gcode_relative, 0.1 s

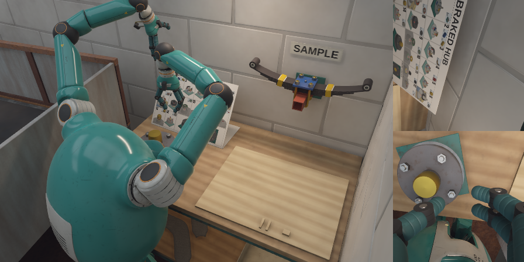R 352 125 284, 1 0 -100, 49 -87 1, 29, tips 0 -24 145, 12 22 146, -12 23 146. L 517 355 439, 48 10 -87, 76 44 47, 126, tips 0 86 138, 12 -85 140, -12 -86 139. Base. Camera -316 -777 1010, 53 60 -61, 73 -68 -4

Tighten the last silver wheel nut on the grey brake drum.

M2
